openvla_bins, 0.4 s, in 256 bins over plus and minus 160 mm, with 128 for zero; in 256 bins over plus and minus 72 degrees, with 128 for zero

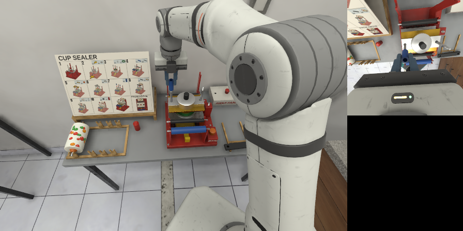R -10 -135 637, 0 59 81, 100 -5 4, 19. Base. Head 36 53. Camera 736, 0 -60 -80

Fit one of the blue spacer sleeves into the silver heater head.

128 153 161 128 128 128 20 128 128 128 128 128
